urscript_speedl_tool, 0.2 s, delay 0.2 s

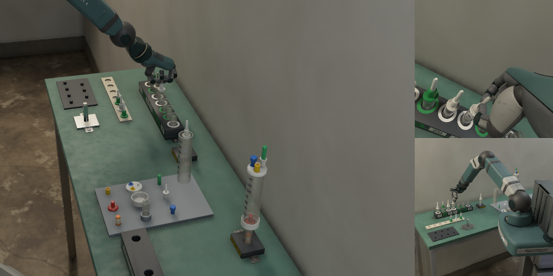R -94 874 1600, 2 98 18, 99 -5 17, 0, tips 17 36 106, 19 54 108, 6 45 63. Base. Camera 980, 3 56 83, 100 -6 0

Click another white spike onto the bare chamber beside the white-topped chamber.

speedl(in_tool([-0.004, -0.002, 0.033, -0.02, 0.00, -0.01]), a=5)
rq_move(255)
set_thumb([0.000, 0.000, 0.000])
set_index([0.000, 0.000, 0.000])
set_middle([0.000, 0.000, 0.000])
set_base([0.000, 0.000, 0.00])
